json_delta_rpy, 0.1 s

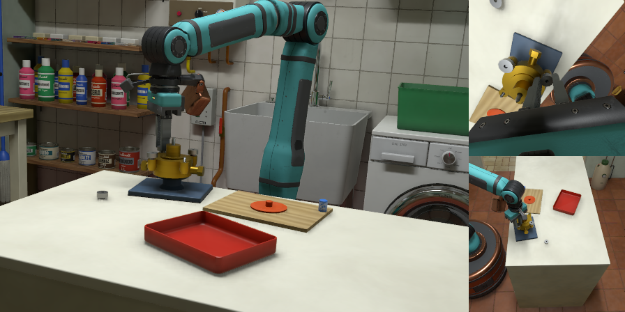R 508 -58 102, 0 1 -100, -53 -85 0, 22. Camera 1495 763 351, -83 -52 -21, -54 84 6

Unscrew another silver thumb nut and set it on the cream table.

{"arm": {"rotation": {"roll": 0.0, "pitch": 0.0, "yaw": 0.6}, "grip": 0.00}}
